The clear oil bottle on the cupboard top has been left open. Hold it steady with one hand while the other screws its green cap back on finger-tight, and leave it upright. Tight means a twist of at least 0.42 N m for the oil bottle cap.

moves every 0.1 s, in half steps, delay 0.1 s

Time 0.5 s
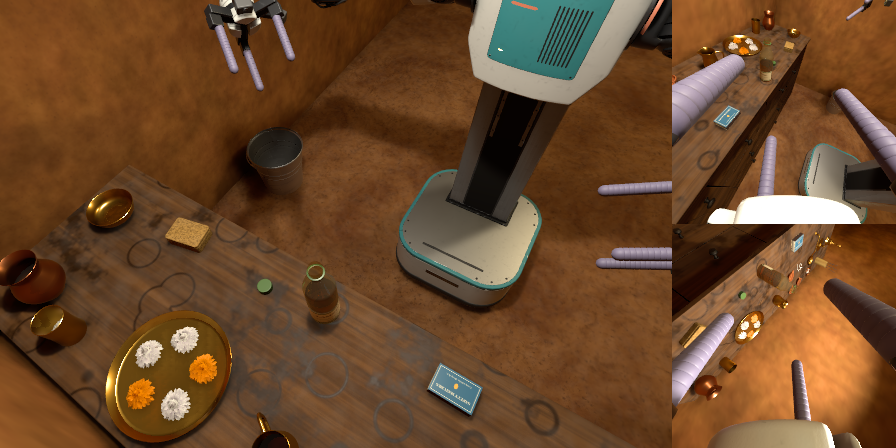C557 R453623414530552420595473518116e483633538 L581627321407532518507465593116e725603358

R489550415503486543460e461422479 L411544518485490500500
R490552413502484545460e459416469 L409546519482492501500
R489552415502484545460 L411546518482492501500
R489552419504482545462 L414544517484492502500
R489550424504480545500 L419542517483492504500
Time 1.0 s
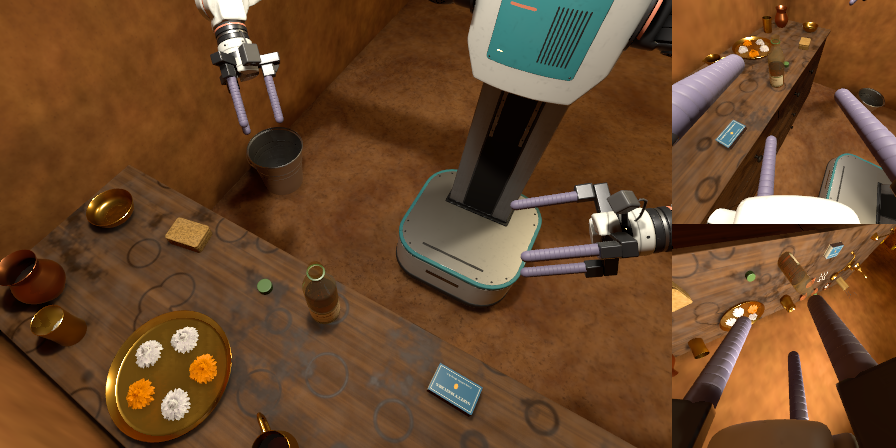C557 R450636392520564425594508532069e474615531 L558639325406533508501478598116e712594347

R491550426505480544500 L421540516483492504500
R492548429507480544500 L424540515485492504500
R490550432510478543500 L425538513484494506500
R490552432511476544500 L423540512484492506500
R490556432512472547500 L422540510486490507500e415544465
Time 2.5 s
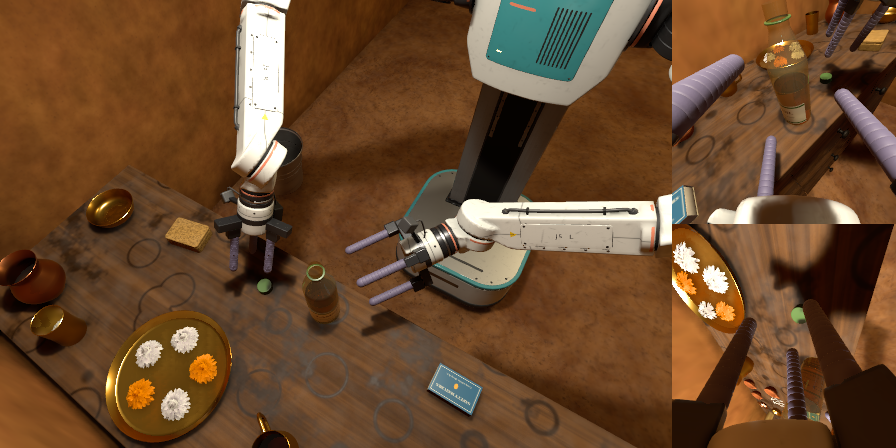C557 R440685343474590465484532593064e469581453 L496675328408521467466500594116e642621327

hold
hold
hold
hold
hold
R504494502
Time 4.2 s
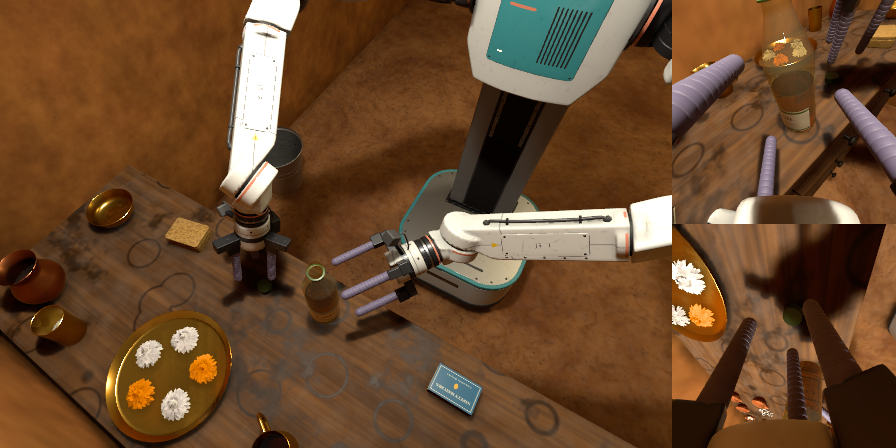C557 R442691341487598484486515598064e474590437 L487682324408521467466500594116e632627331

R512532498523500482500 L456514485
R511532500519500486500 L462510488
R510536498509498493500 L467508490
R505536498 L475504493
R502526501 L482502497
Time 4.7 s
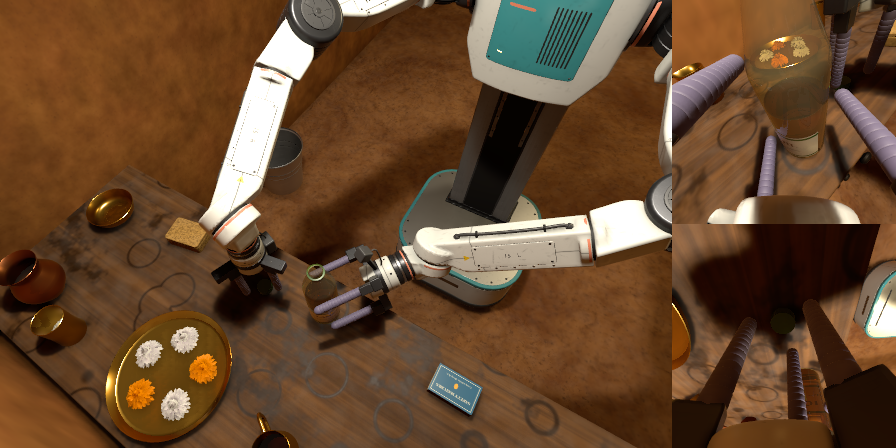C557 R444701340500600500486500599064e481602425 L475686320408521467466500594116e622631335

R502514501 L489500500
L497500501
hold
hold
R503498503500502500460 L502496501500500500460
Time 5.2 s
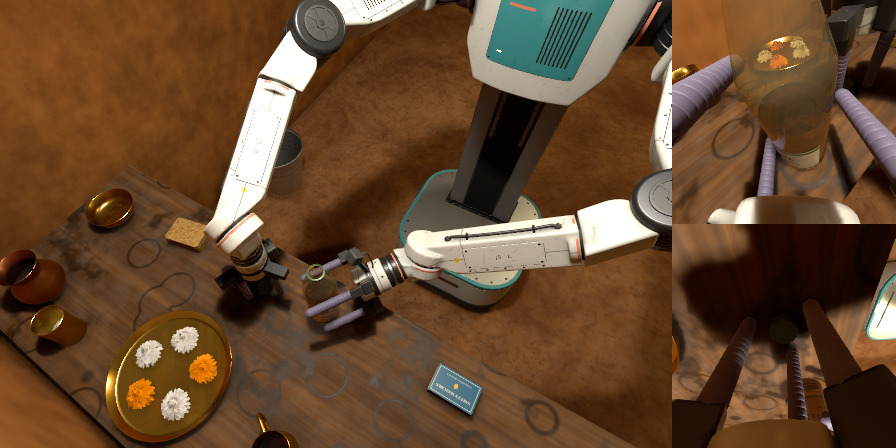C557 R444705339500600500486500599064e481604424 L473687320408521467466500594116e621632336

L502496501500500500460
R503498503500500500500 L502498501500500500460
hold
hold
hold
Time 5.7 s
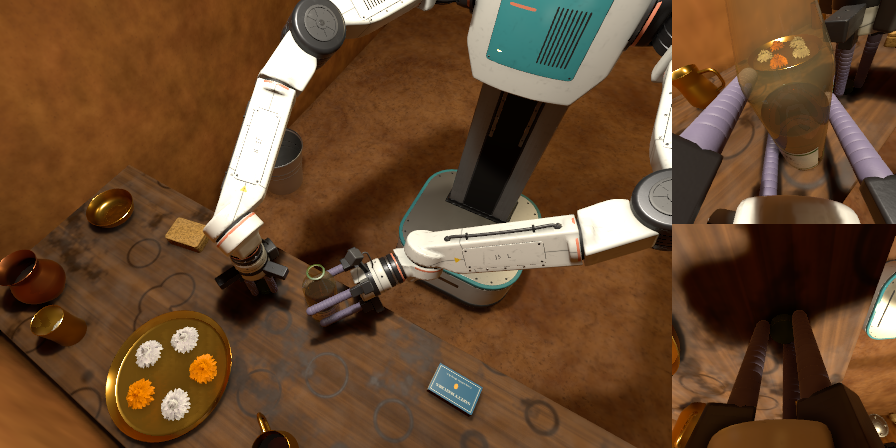C557 R444705340500600500486500599032e481604425 L472687320408521467466500594081e620632336

hold
hold
L504496502500500500495
hold
R504496502
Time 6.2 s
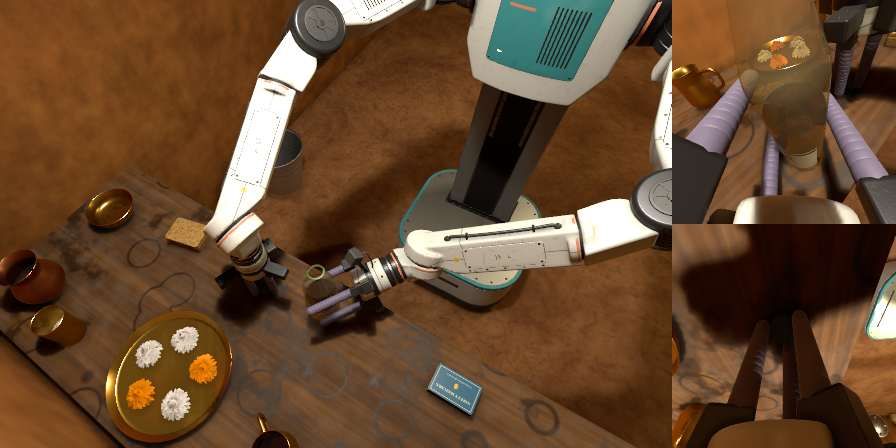C557 R444705340500600500486500599032e481604424 L473687320408521467466500594080e621631336

L502496501
hold
hold
hold
hold
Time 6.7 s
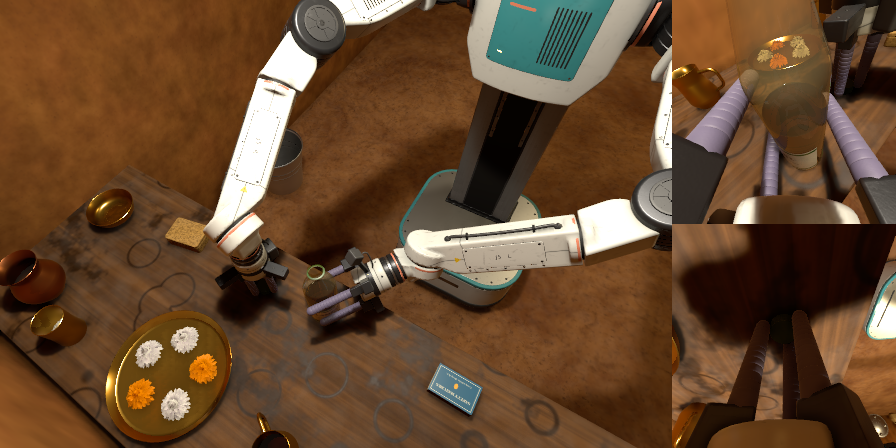C557 R444705339500600500486500599032e481604424 L473687320408521467466500594080e621631336

R503484503
R503466503
R504440502
R504416502
R506400502
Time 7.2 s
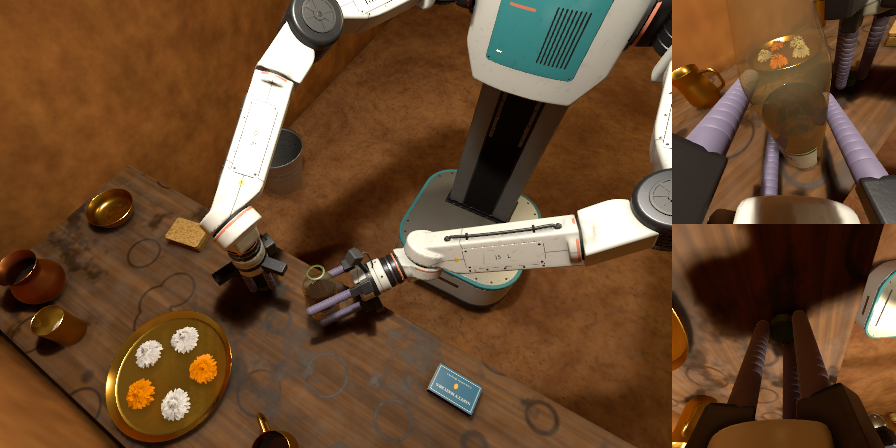C557 R444698339500600499486501599032e480599426 L472687320408521467466500594080e620631336

R508394501
R511392500
R513392499502498501500
R519392495502490501500
R530396491501480498500e528456486
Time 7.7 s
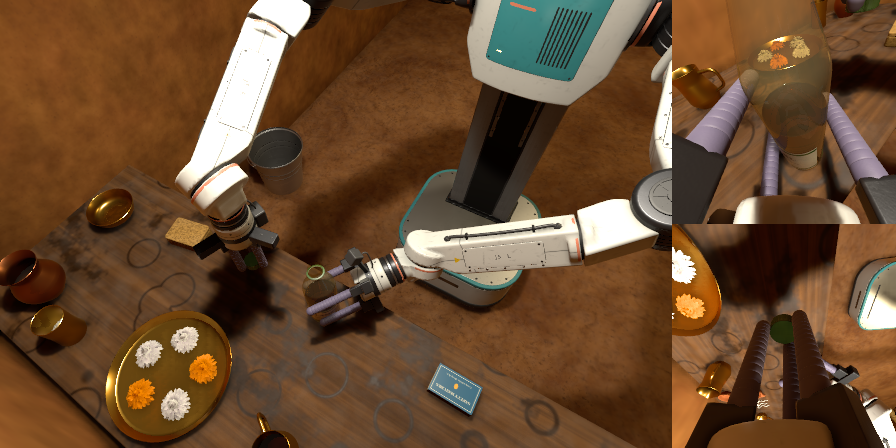C557 R446670339499600499486501599032e480584430 L472687320408521467466500594080e620631336

R548408484501474498500e532460481
R568422475502472501500
R585448469502472501500
R596472465502472501500
R593492466500476500500
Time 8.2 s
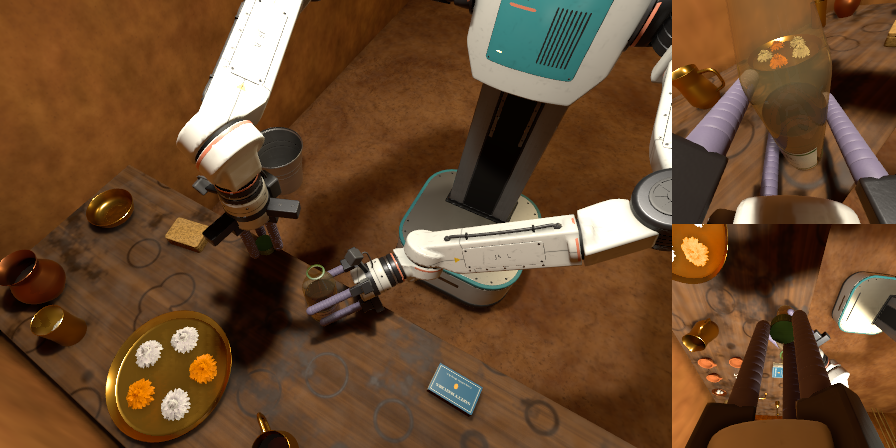C557 R463647332500600500461500592032e489570427 L473687320408521467466500594080e620632336

R583502469500480500500
R560504478500486500500
R538502488
R519500497499498497500
hold
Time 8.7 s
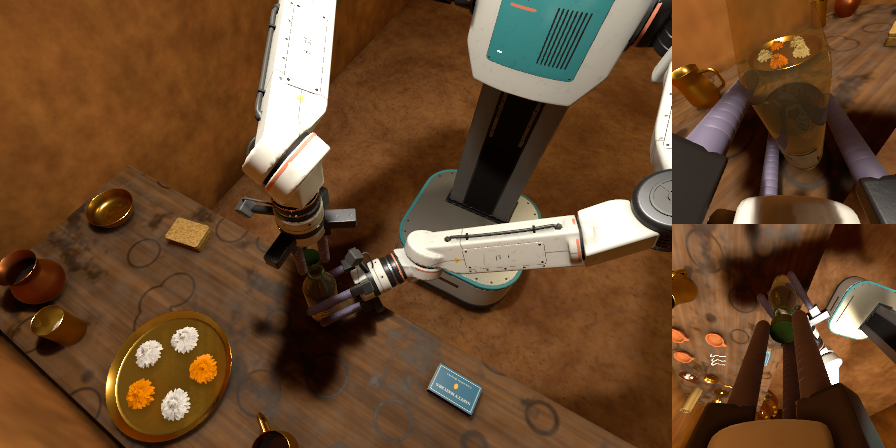C557 R479647325499600500448499586032e493570423 L473687319408521467466500594080e620631335

hold
hold
R501504503
R501512503499500502500
R501520503
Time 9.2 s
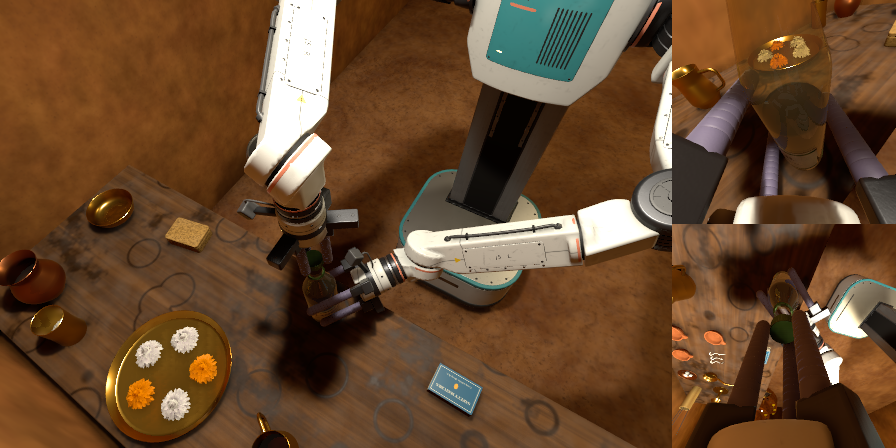C557 R479648325500600500448500585032e493570423 L473687320408521467466500594080e620631335

R501522503
R502520501
R502516501
R502512501
R503510503500504500500
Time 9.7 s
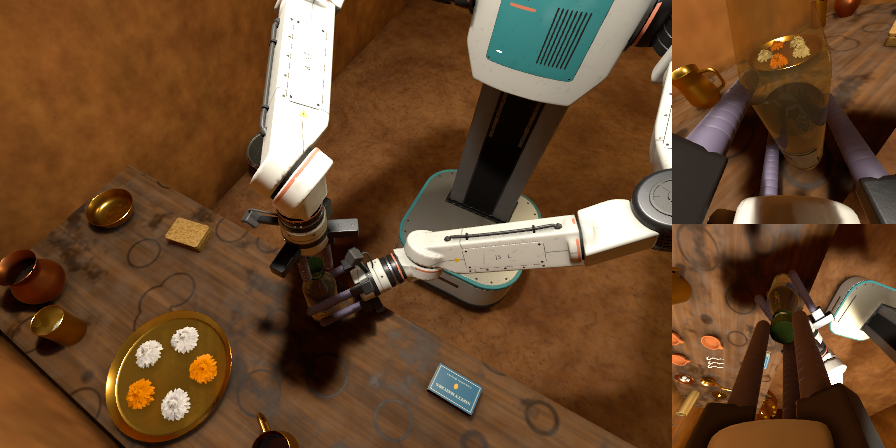C557 R479654325500600500448500585032e492573422 L473687320408521467466500594080e620631335

R503504503500522500500
R503502503499546502500e509502489
R501502503499564502500e514496487
R501502503500576500500
R501502503500580500500
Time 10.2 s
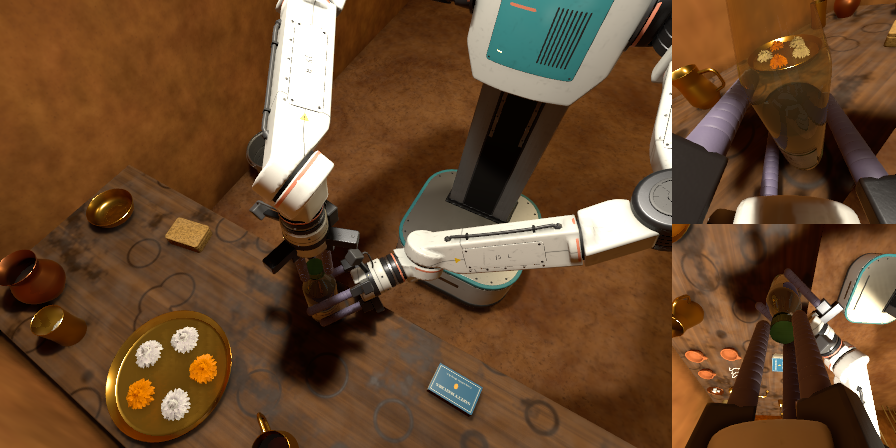C557 R479655325500600500483500599032e493572422 L473687320408521467466500594080e620631336

R503502503500582500500
R503502503499582502500
R503502503499582502500
R501502503500582500500e513502486
R501502503500580500500
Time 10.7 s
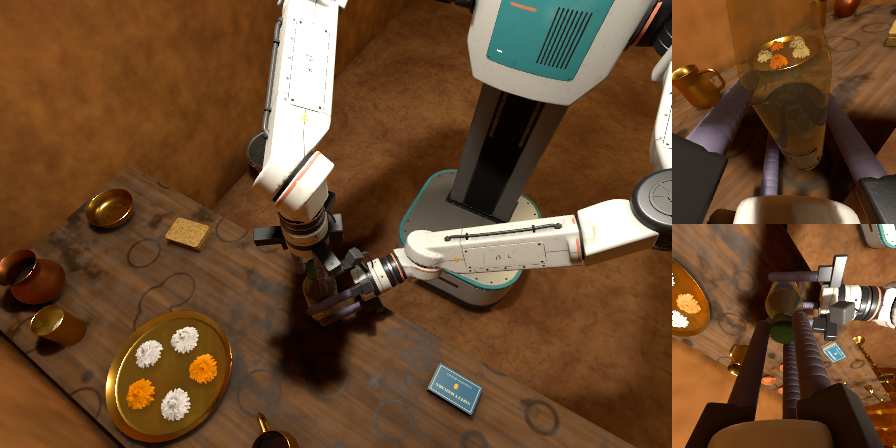C557 R479655325500600500557500582032e494570421 L473687320408521467466500594080e620631336

R504502502499582502500
R503500503499582502500
R501500503500582500500
R501500503500580500500
R503500503499580502500
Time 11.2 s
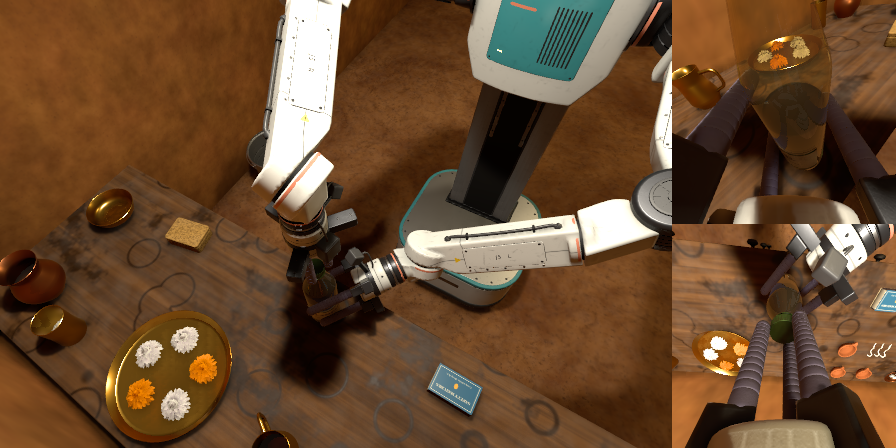C557 R479655325500600500598500519032e495569421 L473687320408521467466500594080e620631336

R503500503499582502500e514500488
R502500501499580502500
R502500501500580500500
R501500503500580500500
R503500503497582501500
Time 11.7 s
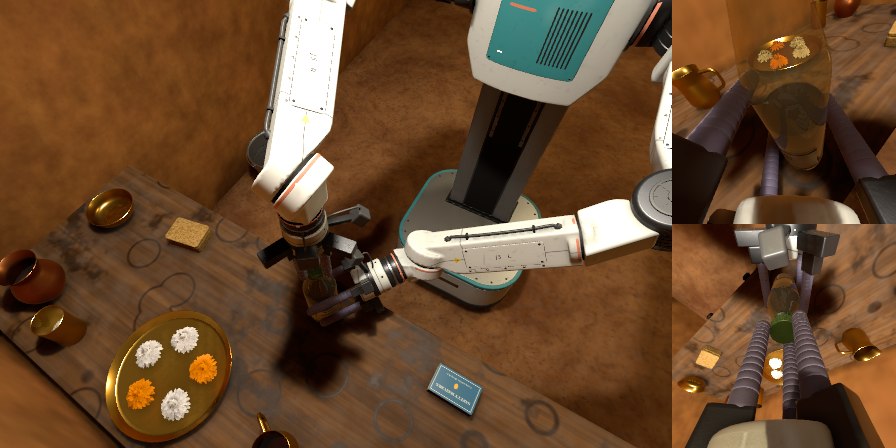C557 R479656325500600500587500452032e497568420 L473687320408521467466500594080e620632336

R503500503499582502500
R502500501499584502500e515502485
R502500501499584502500
R502500501499582502500
R501500503497584501500
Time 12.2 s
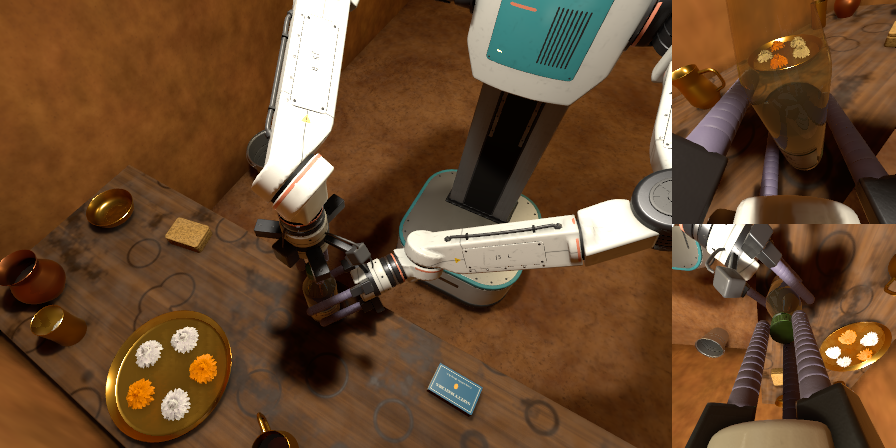C557 R479656325500600500527500404032e500566419 L473687319408521467466500594080e620632336

R501500503497584501500e514500487
R501500503499584502500
R504500502499584502500
R502500501500582500500
R501500503500576500500
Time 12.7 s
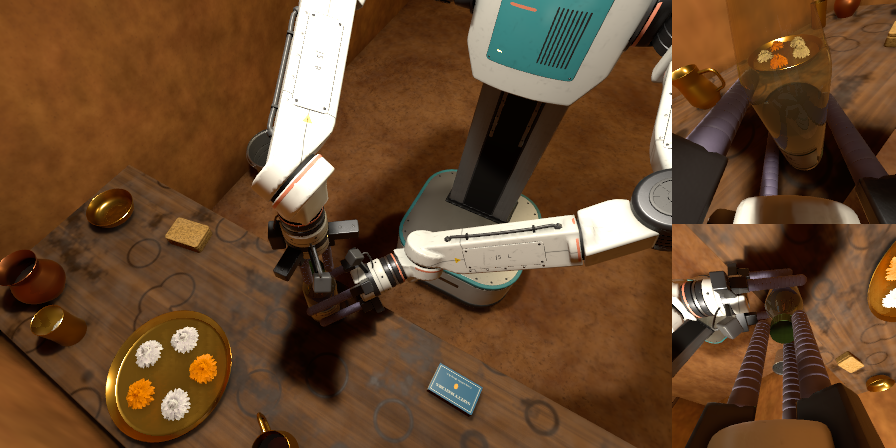C557 R479656325500600500443500418032e503564418 L473687320408521467466500594080e621632336

R501500503499572502500
R503500503499564502500 L504496502499498502500
R501500503499554502500e514504487
R502500501499542502500
R502500501498532499500
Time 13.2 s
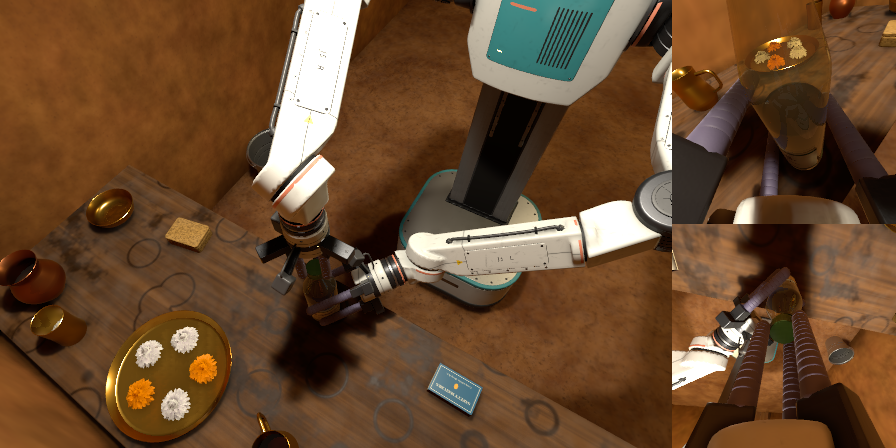C557 R479656325499600500408500460033e506562416 L472687320407521470470500595080e622632335

R499500502498522499500
R499500502
hold
hold
R501500503499506502525 L503496499500494500536
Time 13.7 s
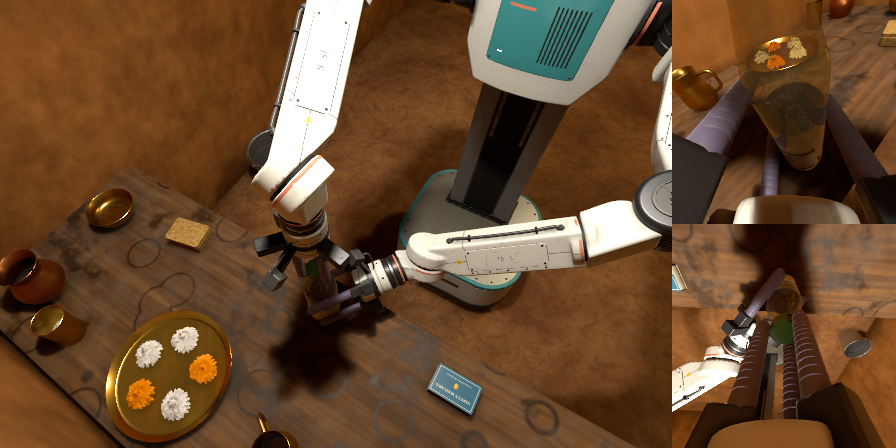C557 R479656325500600500405500469033e506562417 L473687320407521470469500595080e621632335

hold
hold
R502496501500502500500
hold
hold
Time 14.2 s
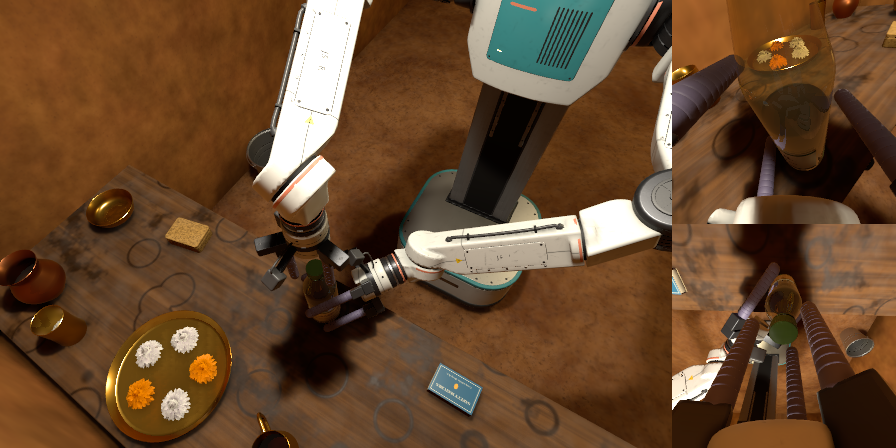C557 R479656325499600500404499472058e506562416 L473687320408521467467500594116e621631335

R503494503 L506498502
R503482503 L513496506
R504468506497500501500 L526492511
R507452509491500505500 L541486516
R508446517483500508500 L553480519
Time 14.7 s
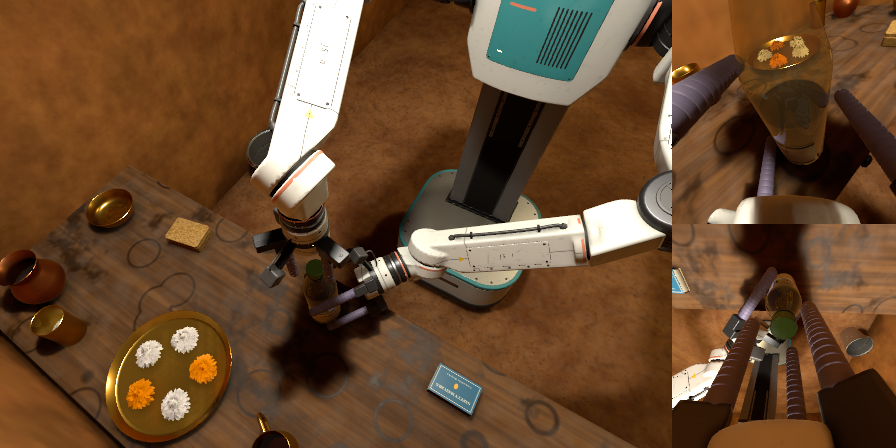C557 R479652326499600498404498472058e507557420 L477686321408521467466500594116e625630333

R512448523477500512500 L560474522
R514456528475500513540 L561474524
R518460534473500512540 L560472524
R520464539473500512540e518438569 L557468520
R523468543475500513540 L553466519
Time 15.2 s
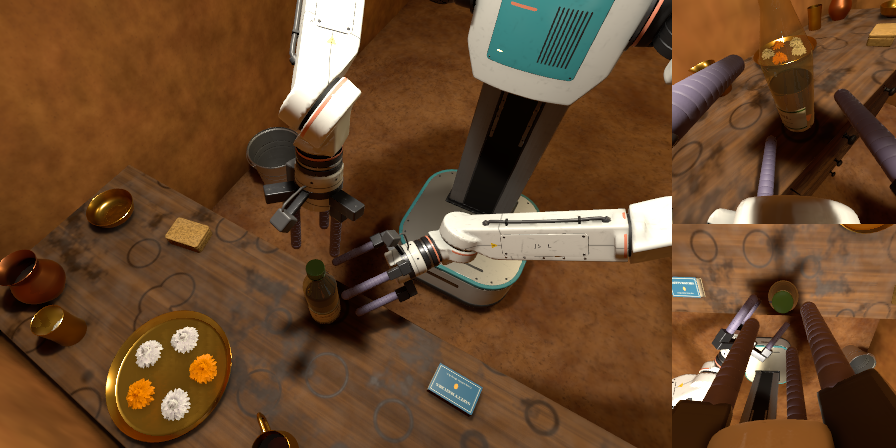C557 R483639333487596476405481474074e509537440 L493679327408521467466500594116e640623328

R526472546477500512528 L549466519
R522480540481500509500 L537474516
R516488529489500506500 L522480510
R506496516495500502500 L509490504
hold
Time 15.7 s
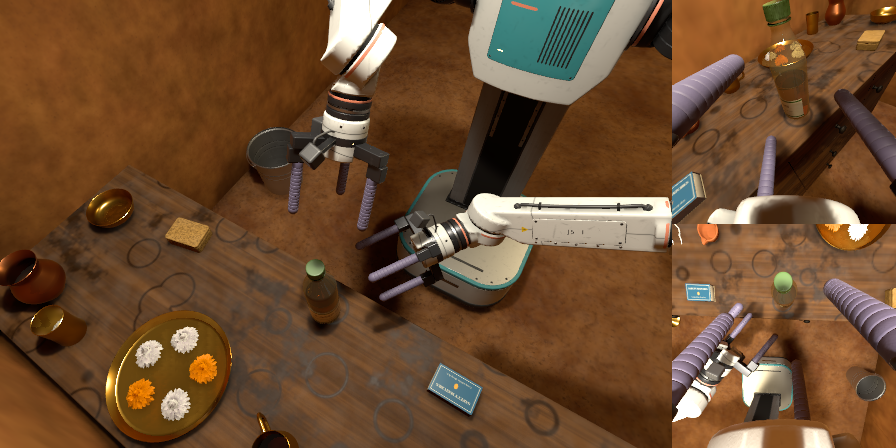C557 R488634342479589460407469479116e516528452 L503673330408521467466500594116e647619327

hold
hold
hold
hold
hold
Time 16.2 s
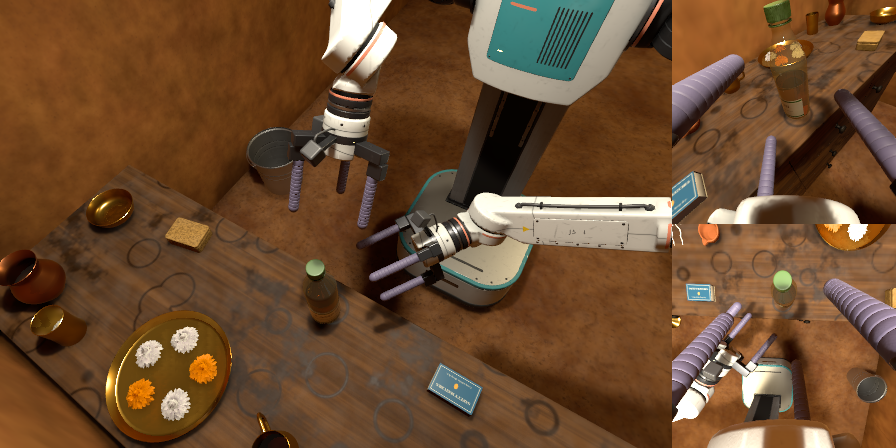C557 R488634342479589459407469479116e516527453 L503672330408521467466500594116e647619326

R499498502 L501498503
hold
hold
hold
hold
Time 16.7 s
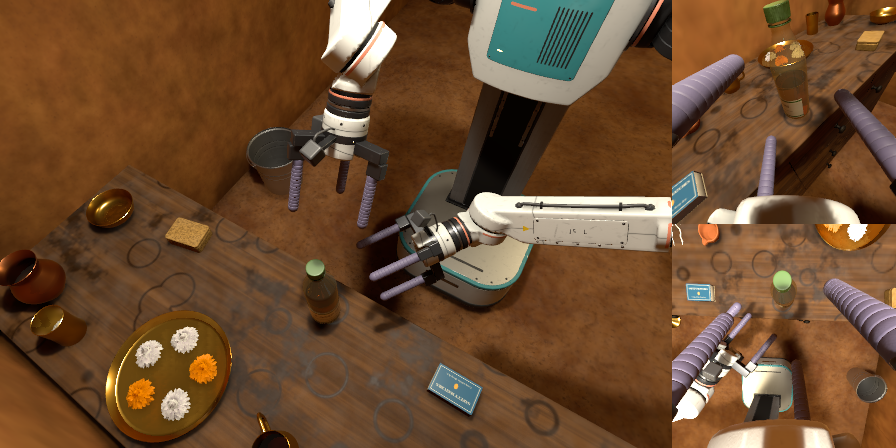C557 R488634342479589459407469479116e516527453 L503672330408521467466500594116e647619326

hold
hold
hold
hold
hold
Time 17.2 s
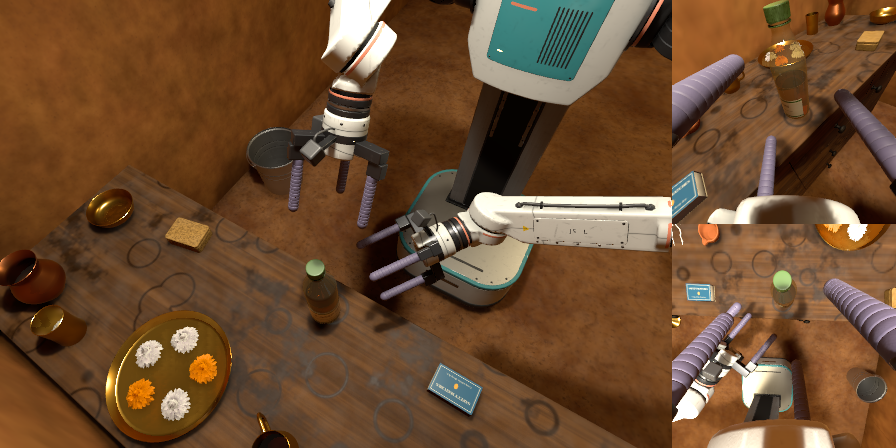C557 R488634342479589459407469479116e516527453 L503672330408521467466500594116e647619326

done
